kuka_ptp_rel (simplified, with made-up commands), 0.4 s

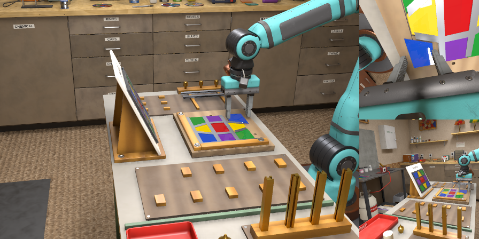R joints 11 -18 127 0 71 96, 451 -73 20, -1 0 -100, 96 -28 -1, 56. Camera 1216 969 571, -43 -80 -41, -89 46 1

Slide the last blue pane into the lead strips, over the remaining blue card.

PTP_REL {A1 -0.36, A2 0.33, A3 0.46, A4 -0.01, A5 -0.74, A6 0.36}
